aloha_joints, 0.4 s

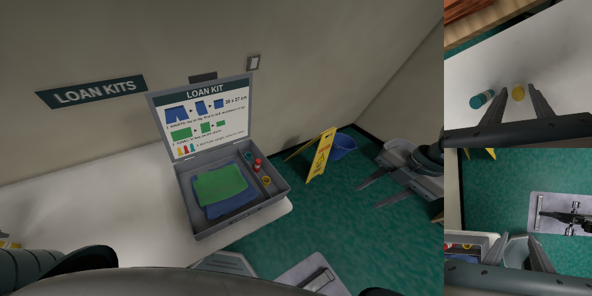R joints 86 86 -84 134 -88 92 -68, 382 -434 268, 0 0 -100, -89 -45 0, 50. L joints 95 120 -121 89 -105 61 -101, 116 853 73, -5 19 -98, 97 23 0, 52. Torso joints 800. Base. Head 7 49. Camera 129 10 722, 65 8 -75, 12 -99 0
[1.665, 2.089, -2.119, 1.546, -1.829, 1.061, -1.755, 0.40, 1.508, 1.498, -1.466, 2.342, -1.543, 1.605, -1.195, 0.39, 0.800, 0.000, 0.000, 0.000, 0.121, 0.851]

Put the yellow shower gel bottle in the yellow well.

[1.665, 2.091, -2.119, 1.551, -1.830, 1.058, -1.751, 0.40, 1.508, 1.498, -1.466, 2.342, -1.543, 1.605, -1.195, 0.39, 0.800, 0.000, 0.000, 0.000, 0.121, 0.850]
